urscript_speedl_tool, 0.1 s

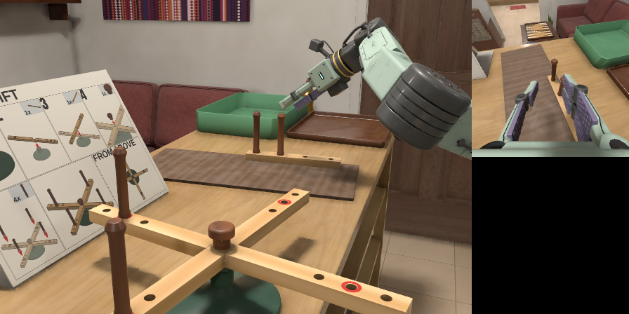R 135 219 1122, -62 61 49, 62 0 79, 44. Base. Camera 400, 0 31 95, 100 0 0

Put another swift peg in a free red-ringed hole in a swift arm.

speedl(in_tool([-0.035, 0.050, 0.097, -0.07, 0.00, 0.08]), a=5)
rq_move(162)
set_base([0.000, 0.000, 0.00])
